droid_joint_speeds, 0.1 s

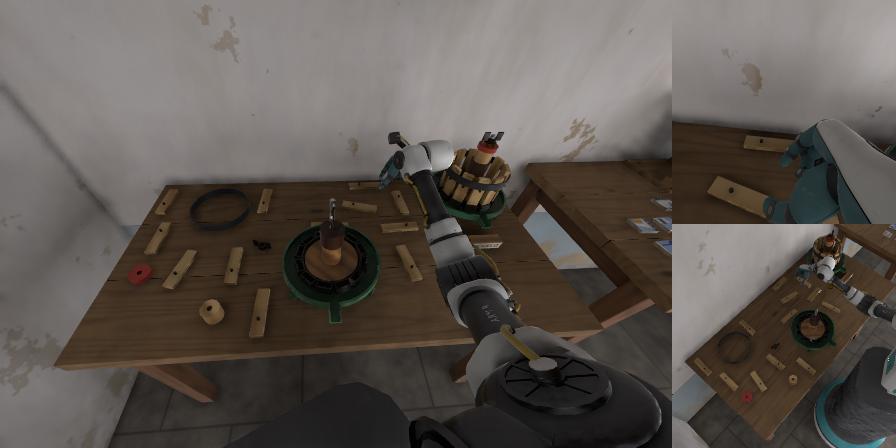R joints 38 36 76 35 -67 38, 629 -477 139, 29 38 -88, 80 -60 0, 25, tips 15 18 124, 16 73 125, 6 43 73, -10 40 65, -21 39 59. Torso joints 311. Base. Head -26 43. Camera 97 -41 631, 61 -32 -72, -44 -90 2

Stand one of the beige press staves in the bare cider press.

[0.03, -0.12, -0.12, -0.12, 0.09, 0.02, 0.69, 0.000, 0.000, 0.000, 0.000, 0.000, 0.000, 0.000, 0.000, 0.000, 0.000, 0.000, 0.000, 0.000, 0.000, 0.000, 0.000, 0.000, 0.000, 0.00, 0.00, 0.00]
